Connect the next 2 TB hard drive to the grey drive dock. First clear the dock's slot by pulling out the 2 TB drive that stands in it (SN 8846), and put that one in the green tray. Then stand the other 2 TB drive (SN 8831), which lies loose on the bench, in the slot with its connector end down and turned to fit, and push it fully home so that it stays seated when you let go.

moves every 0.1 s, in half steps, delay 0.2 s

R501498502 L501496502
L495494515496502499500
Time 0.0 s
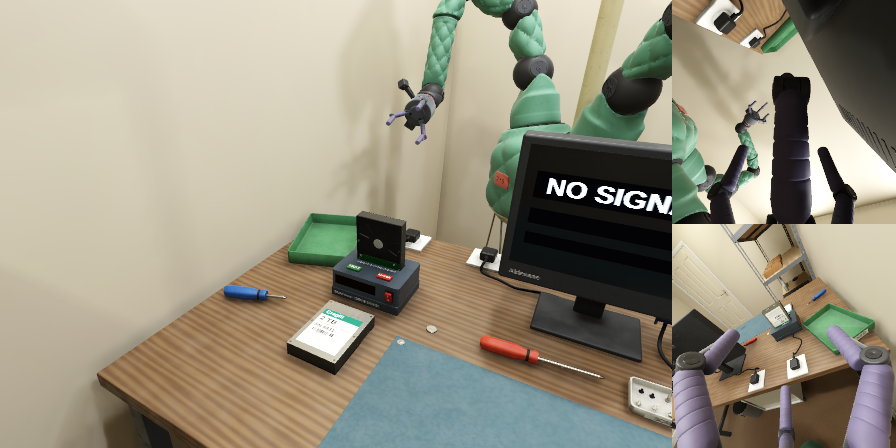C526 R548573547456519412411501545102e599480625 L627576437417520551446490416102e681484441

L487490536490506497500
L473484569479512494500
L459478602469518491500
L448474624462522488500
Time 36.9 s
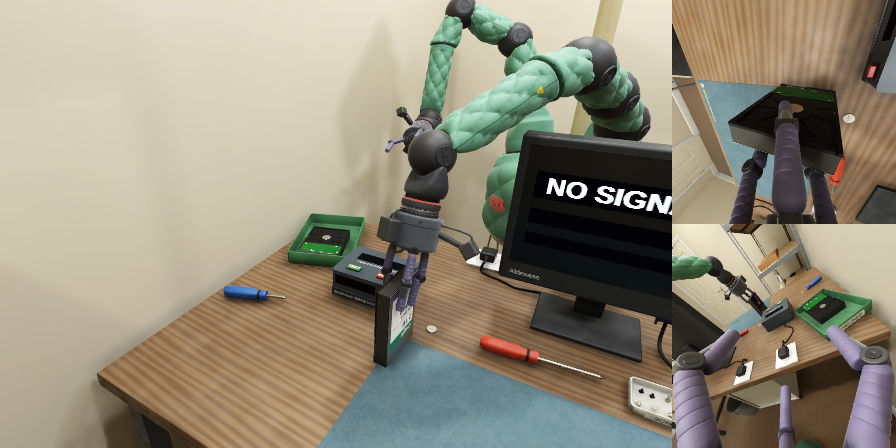C526 R548593547456519412411501545102e600500625 L525610395480594472505530595039e611524451

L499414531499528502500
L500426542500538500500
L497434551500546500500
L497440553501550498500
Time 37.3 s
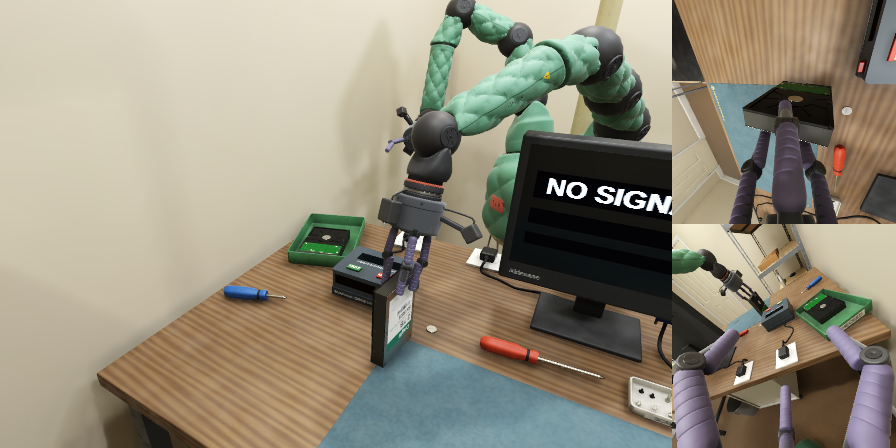C526 R549593547456519412410501545102e600500625 L525602397478594473512530595040e614519452

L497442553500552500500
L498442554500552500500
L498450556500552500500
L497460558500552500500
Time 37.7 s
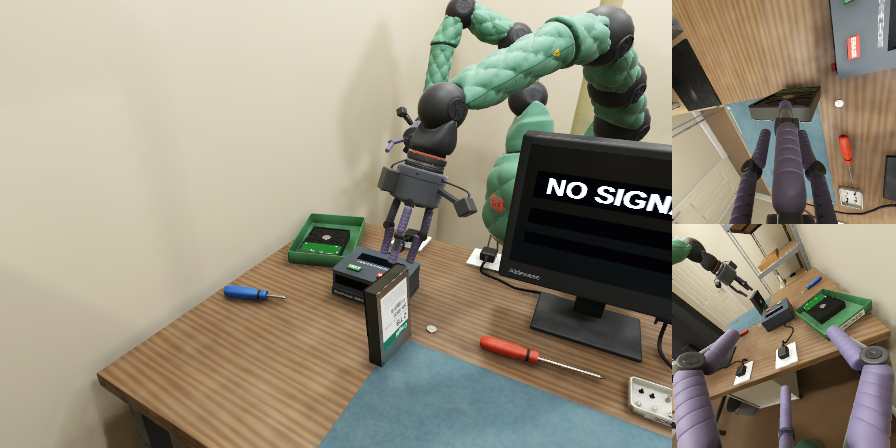C526 R548593547456519412411501545102e600500625 L524592404472594479535530589040e617512454

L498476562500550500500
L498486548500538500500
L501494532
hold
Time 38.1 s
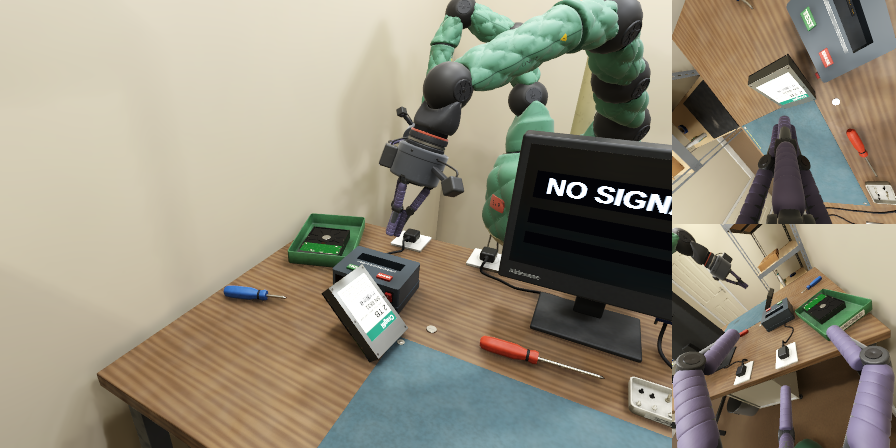C526 R548593547456519412411501545102e600500625 L523586413467594487558530576002e621507456

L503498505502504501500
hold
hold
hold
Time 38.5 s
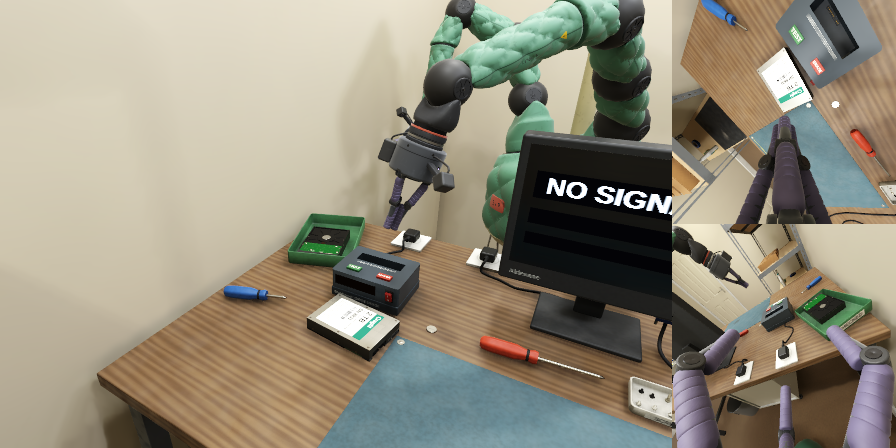C526 R548593547456519412411501545102e600500625 L523585417466594491565530570002e621505457

L497502503500498500500
L475526507501490504500
L446554513502480509500
L419582519503472511500
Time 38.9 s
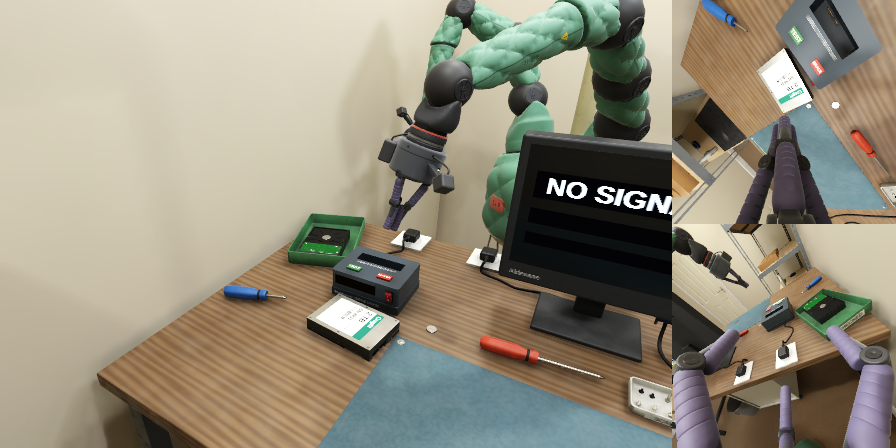C526 R549593547456519412411501545102e600500625 L523585417466594491565530570002e621506456

L404596521502468513500
L399602522504464516500
L399604524503464518500
L397604523503462518500
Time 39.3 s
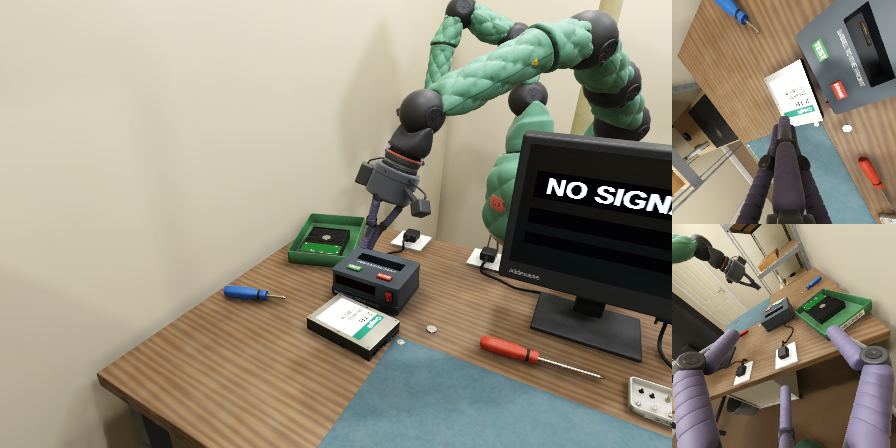C526 R548593547456519412411501545102e600500625 L511598419463592488553532579002e613514457

L399604524503464518500
L406604522502466515500
L420602518502470513500
L444598512
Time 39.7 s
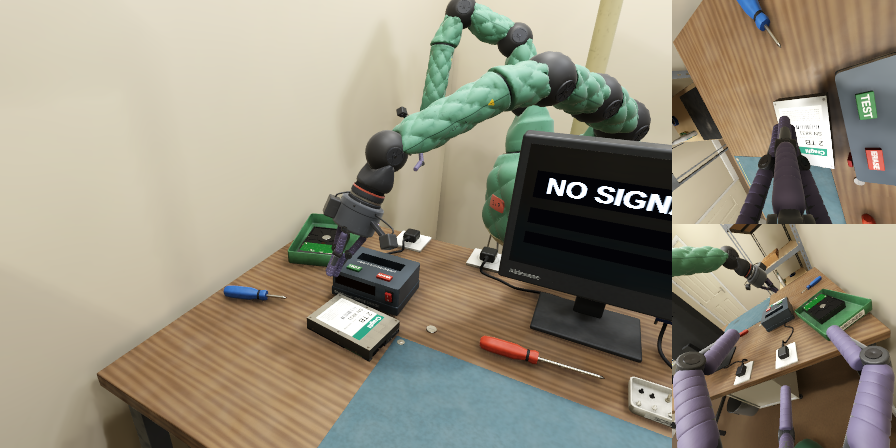C526 R548593547456519412411501545102e600500625 L495615422459589482534533588002e600531460

L470588508500486506500
L495562496496492505500
L512534489495492503500
L518510480491490502500
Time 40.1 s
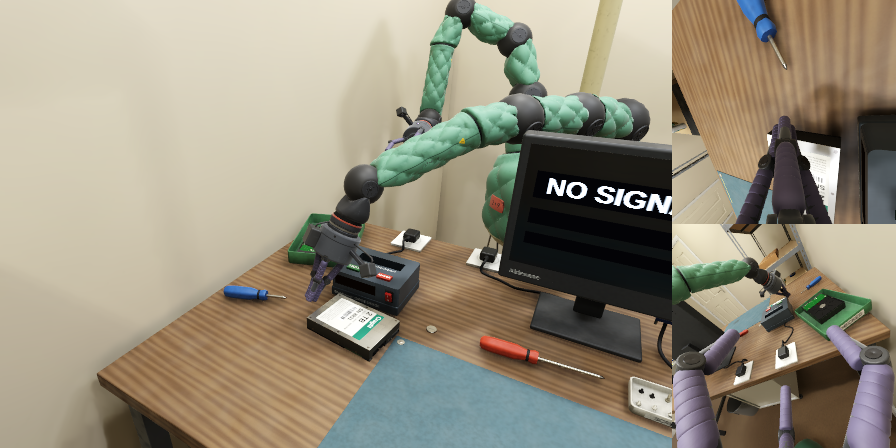C526 R548593547456519412411501545102e600500625 L486630424457588478523534591002e592550465

L518500476487486502500
L511498472483482501500
L505496470479478502500
L507498471481480501500
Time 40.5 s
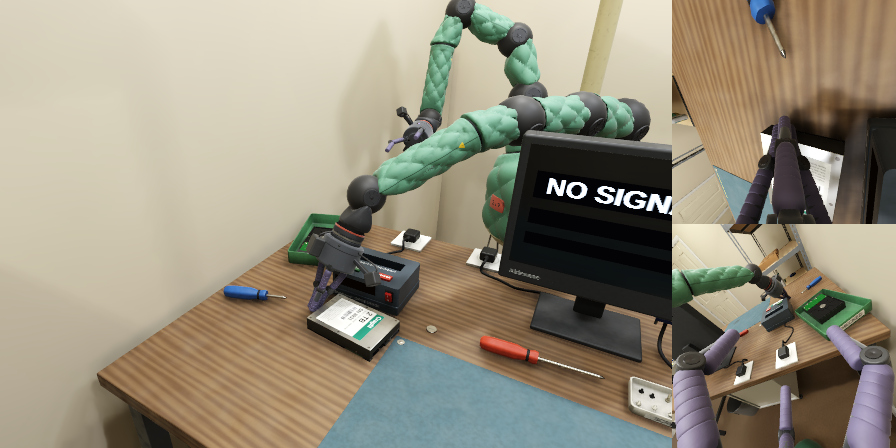C526 R549593547456519412411501545102e600500625 L487633421457586472517538591002e592551465

L509498476485484502500
L513494479492490500500
L515488486
R504496499 L517480486501496498500
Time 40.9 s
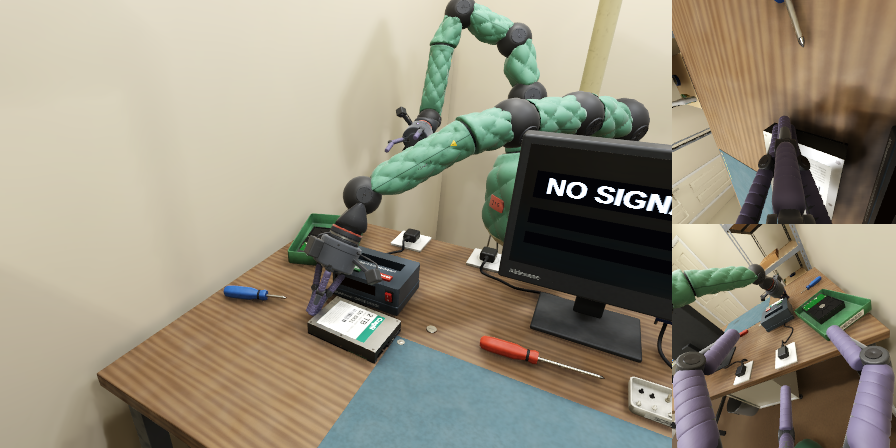C526 R548593547456519412411501545102e600500625 L487633417460582460508547588002e591553467

L520470489
L522462488503496497500
L524454489504496495500
L529446486506496495500
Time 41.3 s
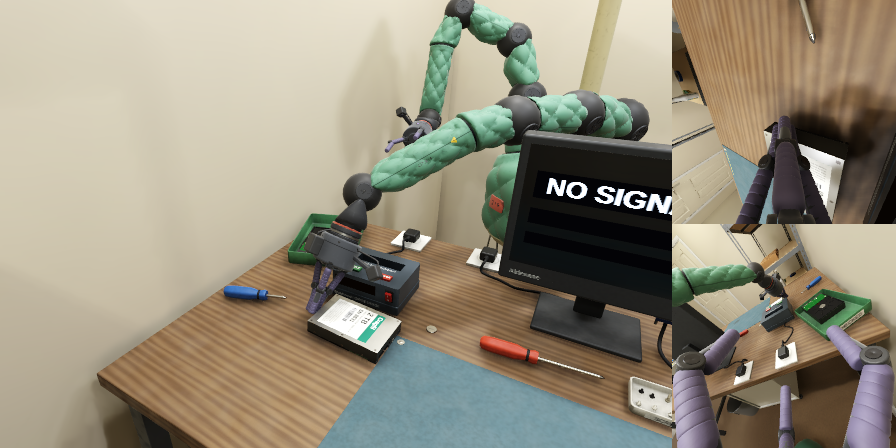C526 R548593547456519412411501545102e600500626 L487631416460582459507547588002e591552467

L532440485506496495500
L539432480506496495500
L544432478508496494500
L550434473508494494500
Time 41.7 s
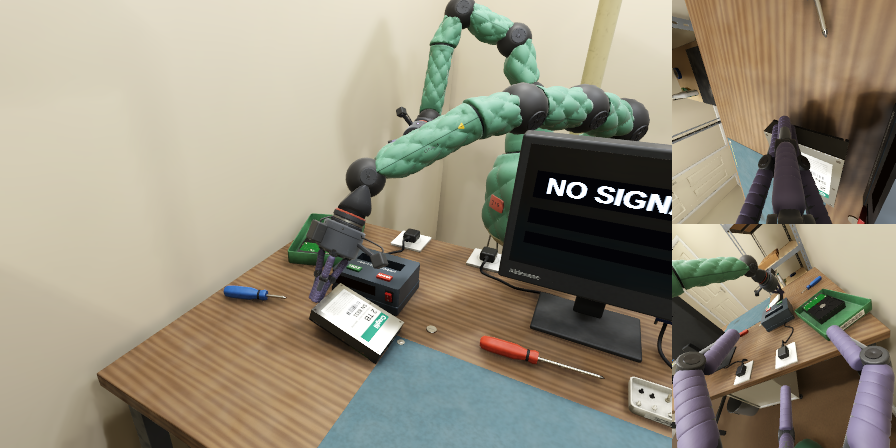C526 R548593547456519412410501545102e600500625 L489622415461583461505545589002e593545465

L553438470508494494500
L558442467508494494500
L562446467508496494500
L565452465508496494500
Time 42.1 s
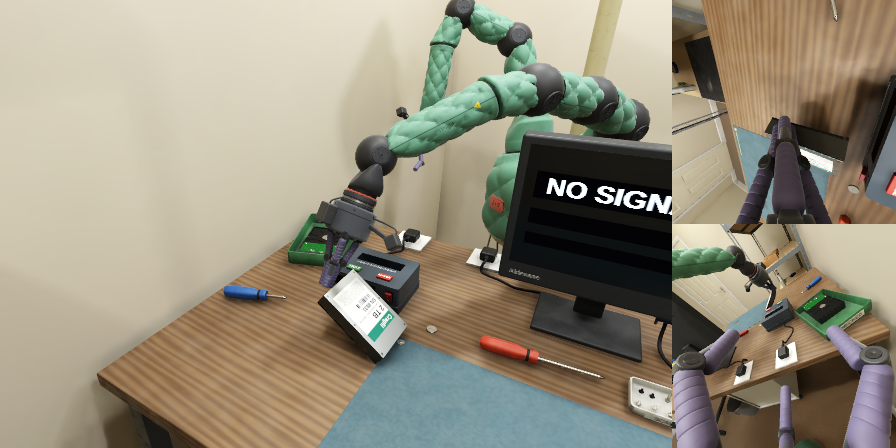C526 R548593547456519412410501545102e600500625 L495611411463585462504542591002e597536462

L567458464508496494500
L568466462508496494500
L568472462507496496500
L565480465507496496500
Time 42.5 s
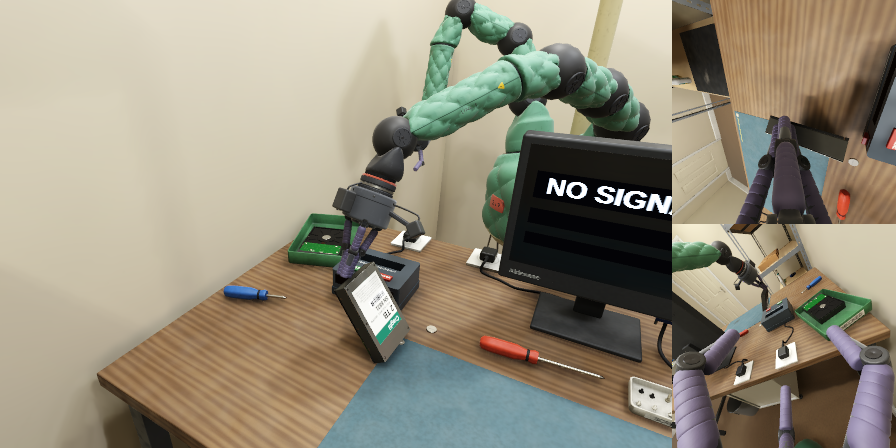C526 R548593547456519412410501545102e600500625 L504603405465587465502538592002e603527459

L562484467507496496500
L557490469507496496500
L552494474507496498500
L544496478
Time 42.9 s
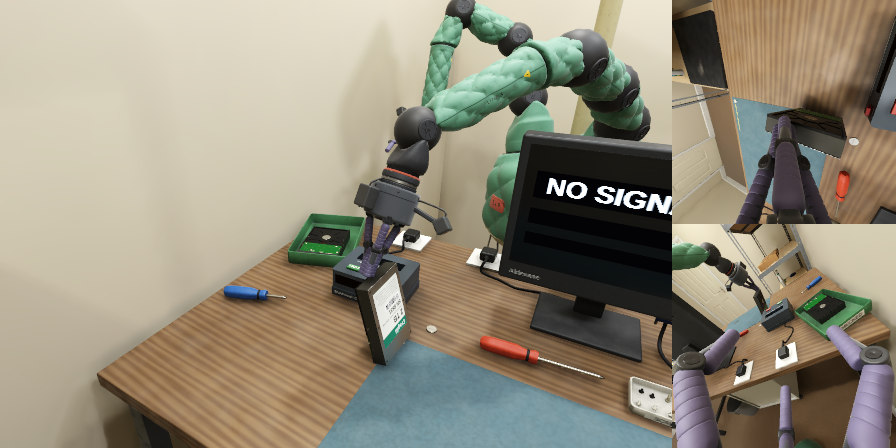C526 R548593547456519412410501545102e600500625 L512599400467588467501536593002e609521455

L536498484505498497500
L529500488
L521500492
hold
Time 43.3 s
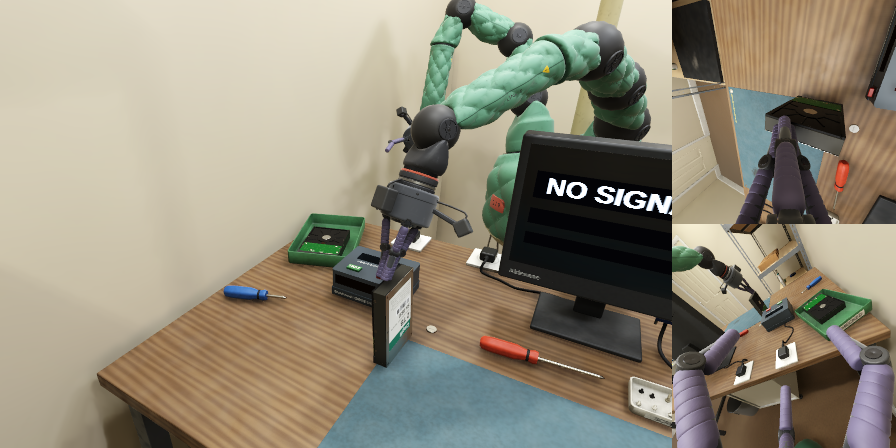C526 R549593547456519412411501545102e600500625 L519598396468590469500533594002e614518453

hold
hold
hold
L503490503500500500510
L505480506501500498540
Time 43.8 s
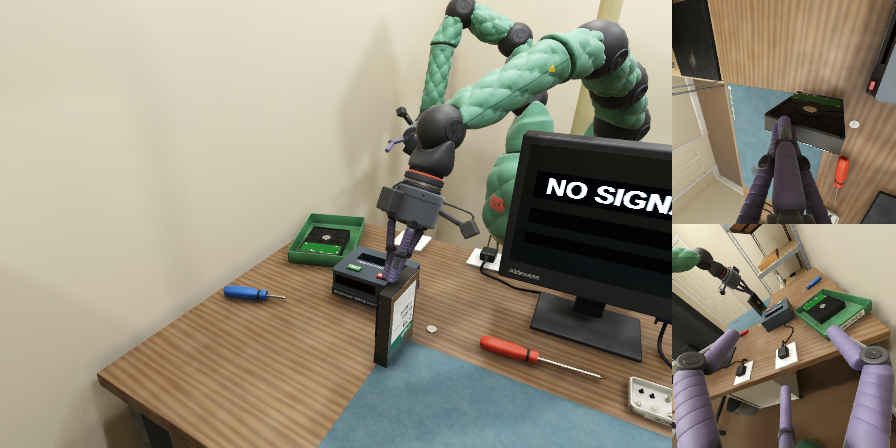C526 R548593547456519412411501545102e600500625 L521598395469590469500532595002e615518452

L517472512502500492540
L530470519502500486540
L541480525504500480540
L542492527502502480540
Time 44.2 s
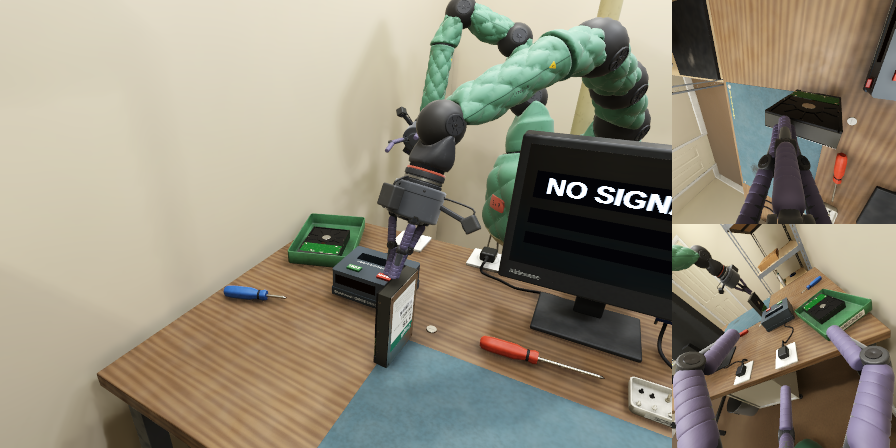C526 R548593547456519412411501545102e600500625 L522596396470591470500532595003e615517452

L532496520503500484540
L519500512501500490540
L510498507501500496533
hold
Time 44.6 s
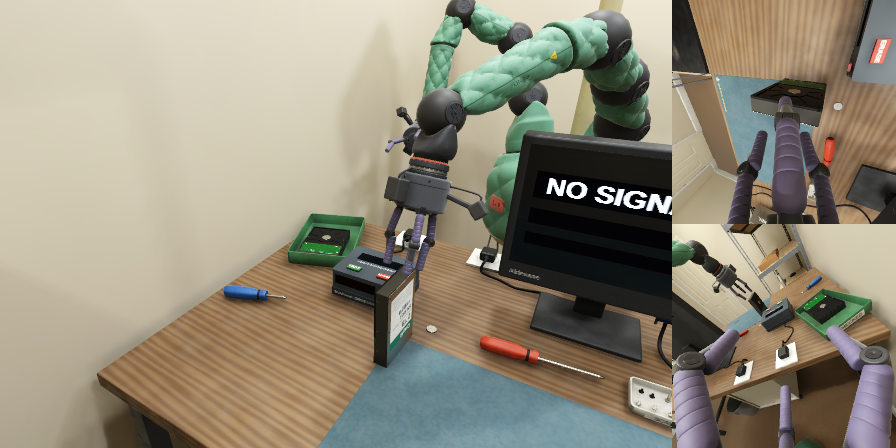C526 R548593547456519412411501545102e600500625 L528595399479594471503530595057e616514454

L503496503
L502498501
L501504498
L497516495
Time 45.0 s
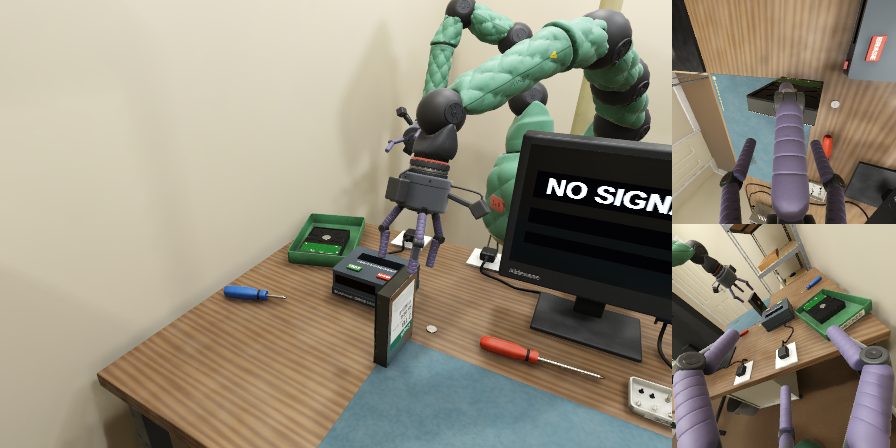C526 R548593547456519412411501545102e600500625 L528595400480594472504530595082e616514454

L495534490500500500497
L489552486
L489564482
L487566479500500500495
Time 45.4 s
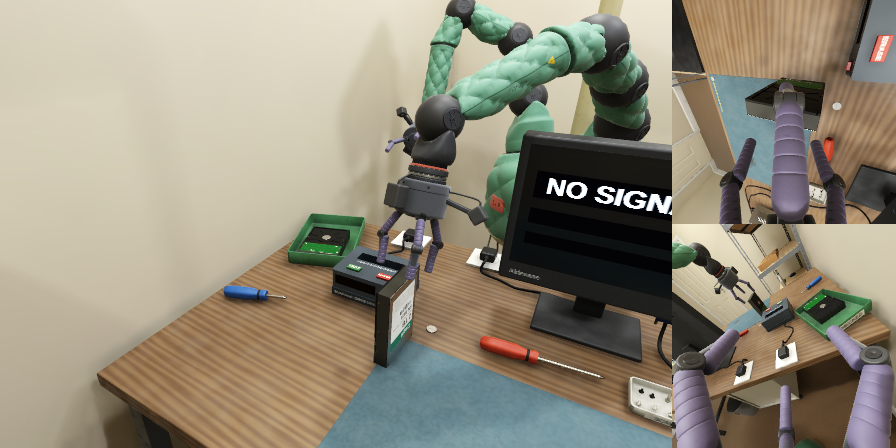C526 R549593547456519412411501545102e600500625 L528599399480594472504529596082e616515453

L490556484
L491542489
L495524494
hold
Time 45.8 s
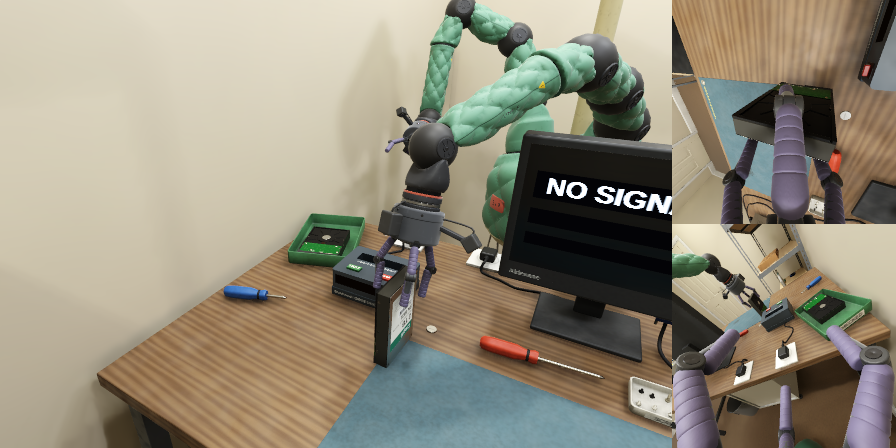C526 R548593547456519412411501545102e600500625 L525609396481594472504529596077e612523451

hold
L502498501498500499460
L502496501500500500460
L502496501500500500460
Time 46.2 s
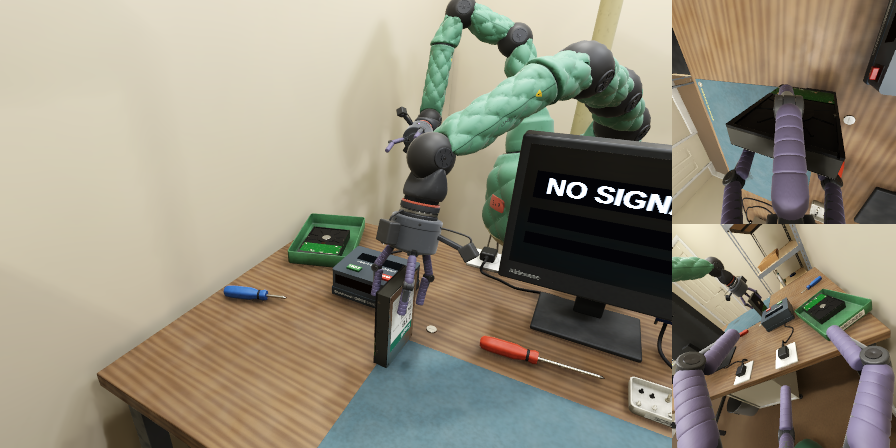C526 R548593547456519412411501545102e600500625 L525611395480594472504529596077e611526451

L502496501500500500460
L504496501500500500460
L503496503500500500460
L503496503500500500490
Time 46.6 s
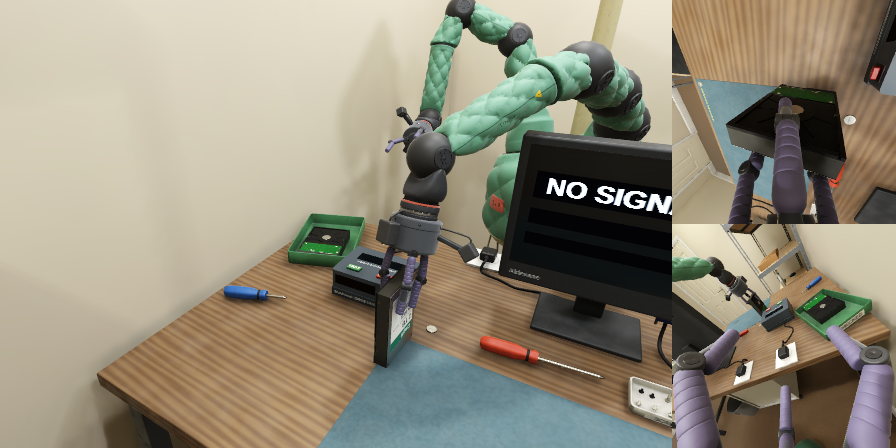C526 R548593547456519412411501545102e600500625 L525611395481594472504529596039e610526451

L503496503500500500490
L503496503500500500490
hold
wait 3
L501482502
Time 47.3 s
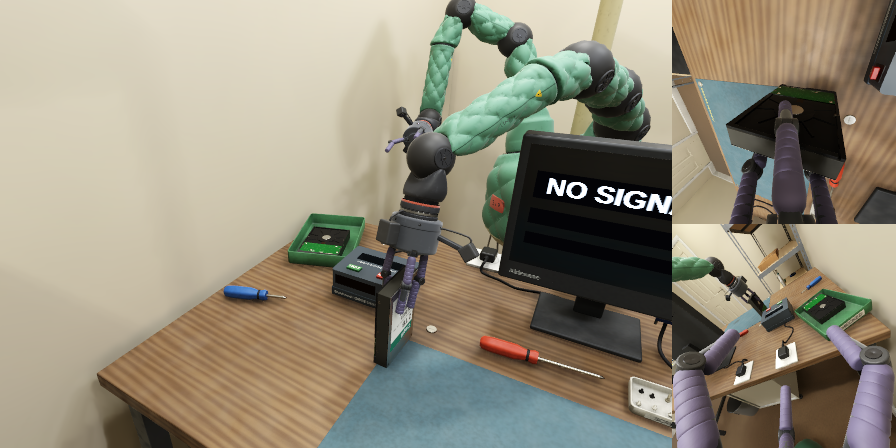C526 R548593547456519412411501545102e600500625 L525611395480594472504529596039e611526451

L501466502
L502444509500508500500
L499422516499516502500
L499414531499530502500
L499418544499540502500
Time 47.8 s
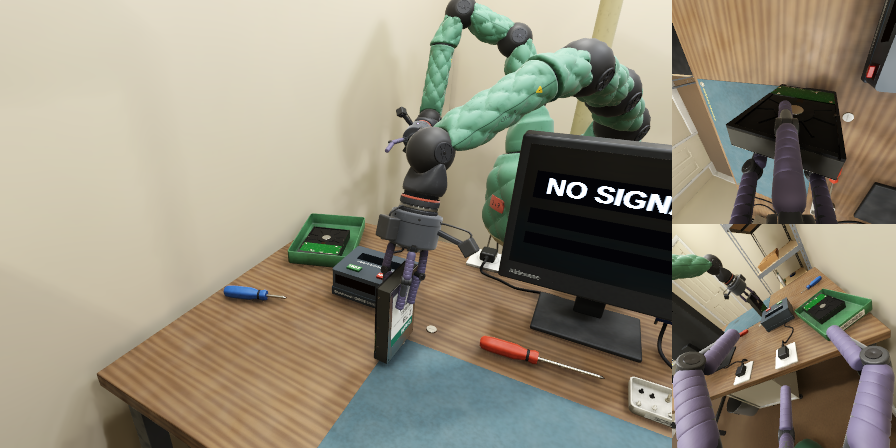C526 R548593547456519412411501545102e600500625 L525608395481594473506529596039e611525451

L498424549499548502500
L497430551499550502500
L497434551500552500500
L497436553500552500500
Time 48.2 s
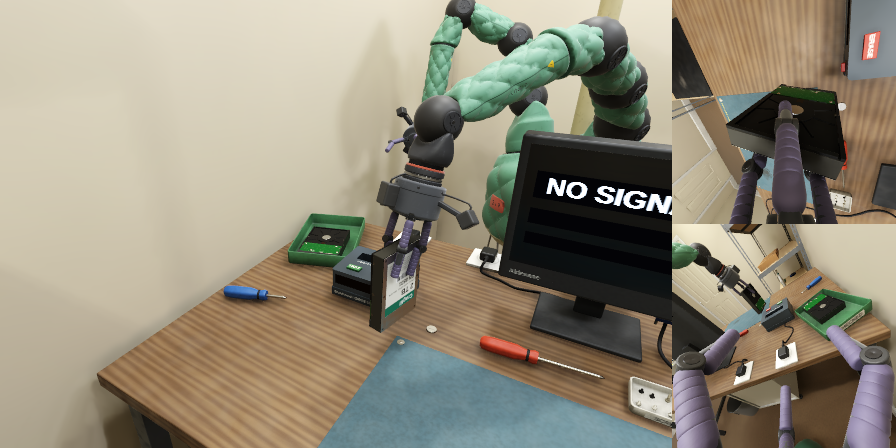C526 R548593547456519412411501545102e600500625 L524597401475594477525529592038e615516453

L497446558500552500500
L499456560500550500500
L500472563500550500500
L497482564500552500500
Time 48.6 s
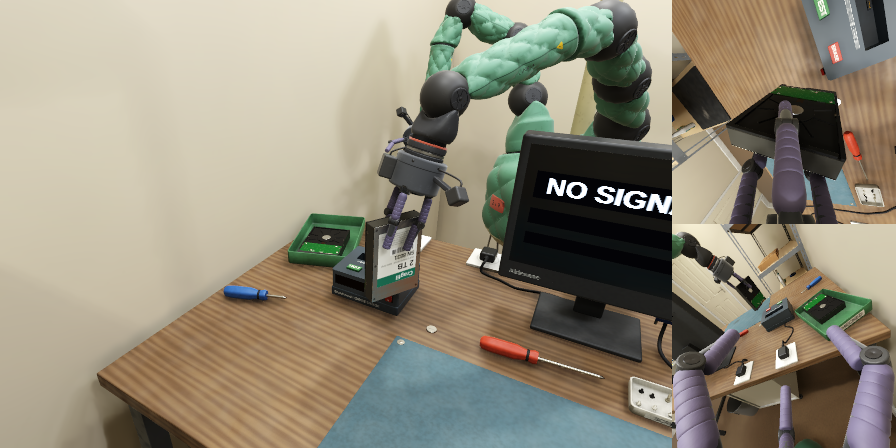C526 R548593547456519412411501545102e600500625 L523588409469594485550529582038e619510455

L499490566500552500500
L496492568499552502500
L498494568500552500500
L498496568500552500500
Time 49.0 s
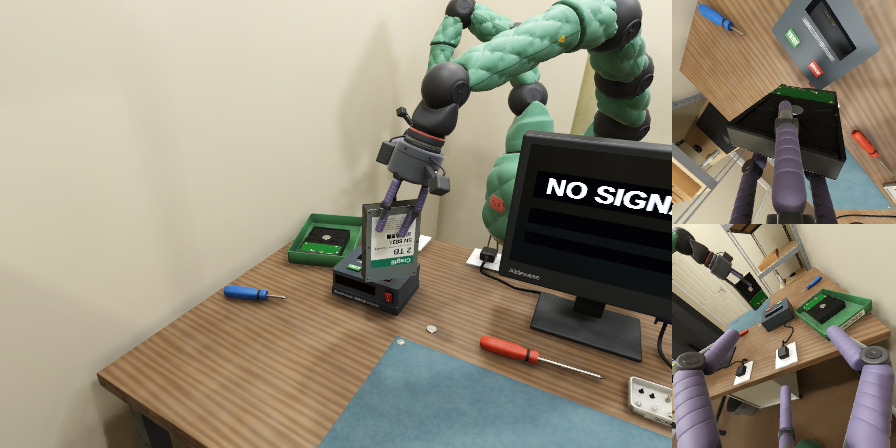C526 R548593547456519412411501545102e600500625 L522587418467594492568529567038e620507457

L499494566500552500500
L499496566502552501500
L499496566502550501500
L501498567502550501500
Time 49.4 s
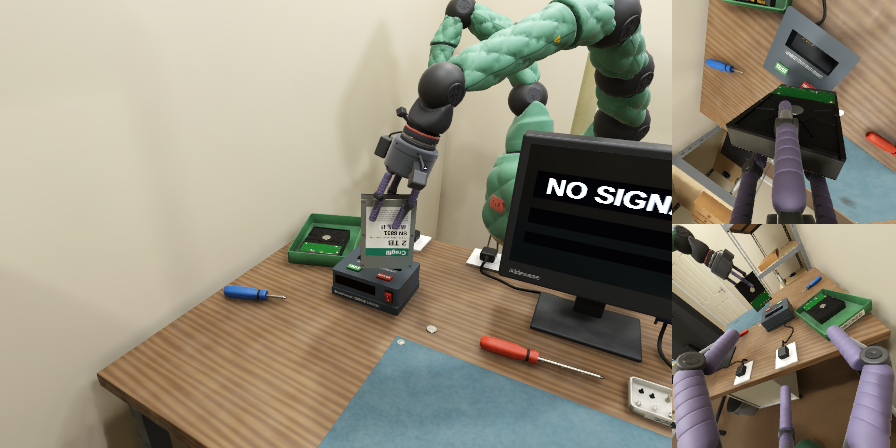C526 R548593547456519412411501545102e600500625 L522587428466594501584529546038e621505458

L501506565500550500500
L500514563500550500500
L500518554500544500500
L500518542500536500500
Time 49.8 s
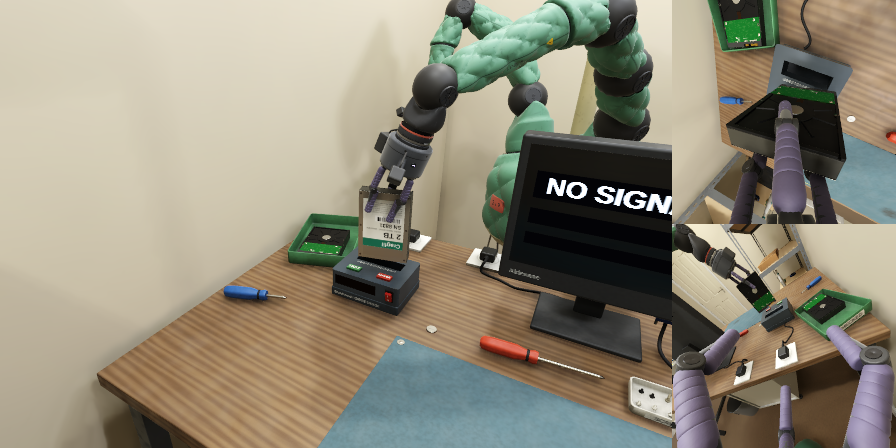C526 R548593547456519412411501545102e600500625 L521588439468594512594529519038e620505460

L500508527
L502502513500512500500
hold
L503494503
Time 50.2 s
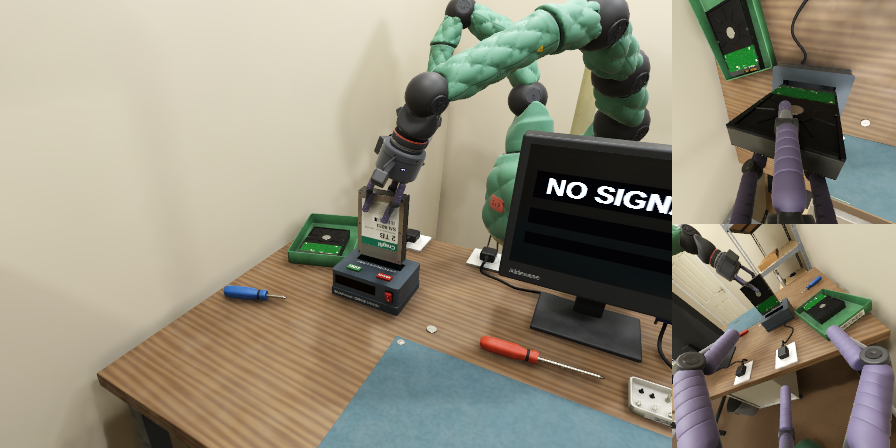C526 R548593547456519412411501545102e600500625 L520591445471594517596529502038e618506461

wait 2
L504498501
L504502501
L504508501
L504512501
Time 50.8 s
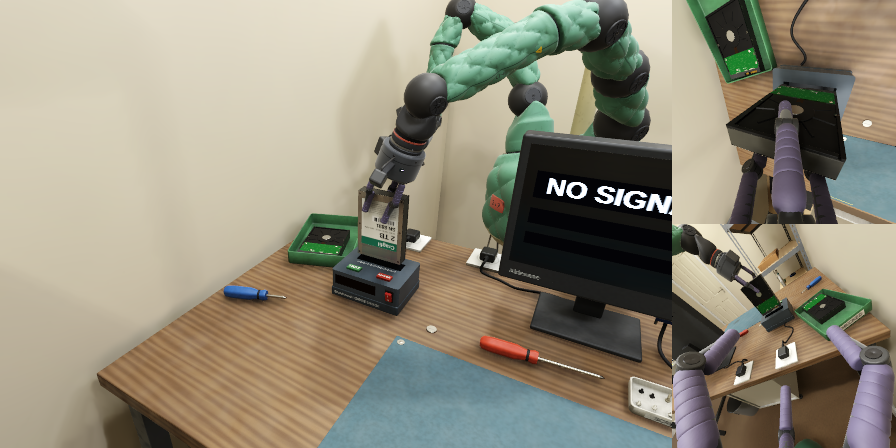C526 R548593547456519412411501545102e600500625 L520592446471594518596529500038e617506461

L504516501
L504518501
L504518501
L504516501
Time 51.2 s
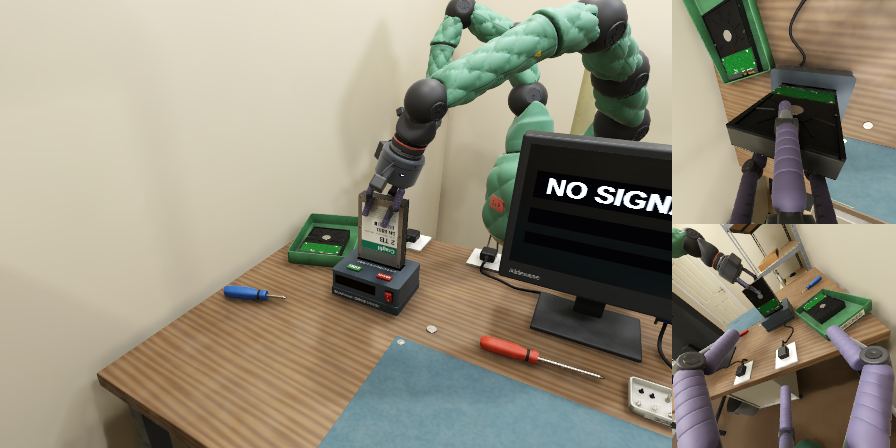C526 R548593547456519412411501545102e600500625 L520595446471594518596529500038e617507460

L502510501
hold
hold
hold
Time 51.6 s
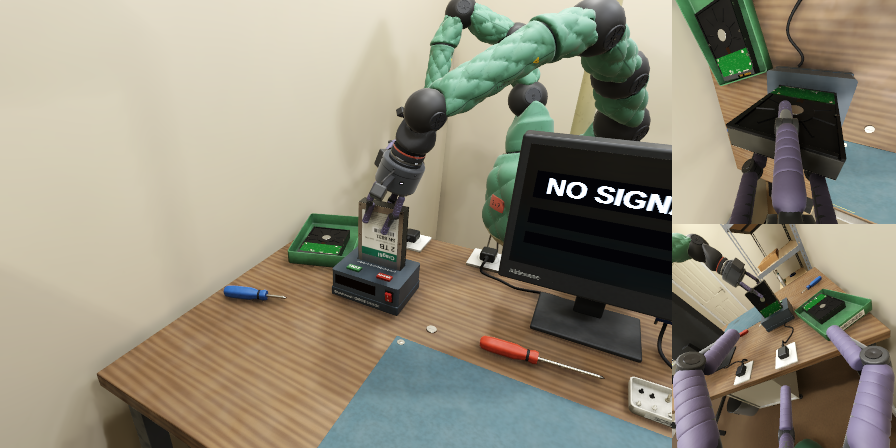C526 R548593547456519412411501545102e600500625 L520598446471594518596529500038e616509460

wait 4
L502492501
hold
hold
L502500501
L504510501
L504524501
L504536501502500499500
